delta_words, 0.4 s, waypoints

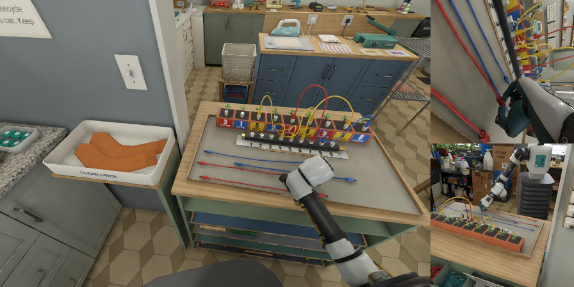R 399 609 394, 53 84 -10, 11 5 99, 0, tips 18 36 106, 19 58 107, 7 44 65, -10 41 58, -21 41 52. Base. Head -12 45. Camera 644, 0 72 69, 100 0 0

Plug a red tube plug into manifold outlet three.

R left 1 up 12 open 1t501510495i502490495m500500498r500502498l500500499 B500500500
